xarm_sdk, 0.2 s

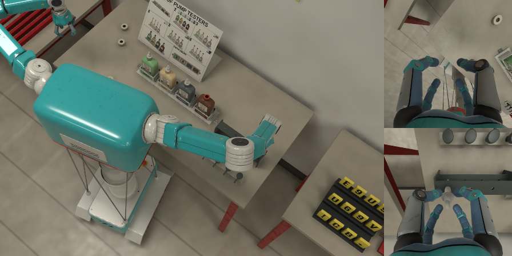R 234 -628 160, 1 0 -100, 86 50 1, 34, tips 0 -24 123, 24 0 123, 0 24 123, -24 0 123. L 350 362 279, -1 1 -100, 97 -24 -1, 50, tips 0 31 123, 32 0 123, 0 -32 123, -31 0 123. Base. Camera -539 -561 1796, 40 13 -91, 39 -92 4
right.set_servo_cartesian([233.9, -627.8, 160.0, 179.7, 0.4, 120.3])
right.set_gripper_position(228)
right.move_thumb(0.0, -23.6, 123.4)
right.move_index(23.8, 0.0, 123.4)
right.move_middle(0.0, 23.6, 123.4)
right.move_ring(-23.6, 0.0, 123.1)
left.set_servo_cartesian([349.5, 362.3, 279.2, -179.4, -0.3, 76.1])
left.set_gripper_position(334)
left.move_thumb(0.0, 31.2, 123.0)
left.move_index(31.5, 0.0, 123.1)
left.move_middle(0.0, -31.7, 122.9)
left.move_ring(-31.3, 0.0, 122.9)
base.move(0.0, 0.0, 0.0)

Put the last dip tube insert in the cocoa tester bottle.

right.set_servo_cartesian([233.4, -627.8, 157.8, 179.5, 0.0, 120.3])
right.set_gripper_position(226)
right.move_thumb(0.0, -23.3, 123.5)
right.move_index(24.0, 0.0, 123.3)
right.move_middle(0.0, 23.7, 123.3)
right.move_ring(-23.7, 0.0, 123.1)
left.set_servo_cartesian([349.6, 362.3, 279.2, -179.2, -0.3, 76.1])
left.set_gripper_position(335)
left.move_thumb(0.0, 31.1, 122.9)
left.move_index(31.2, 0.0, 123.0)
left.move_middle(0.0, -32.2, 122.9)
left.move_ring(-32.0, 0.0, 122.9)
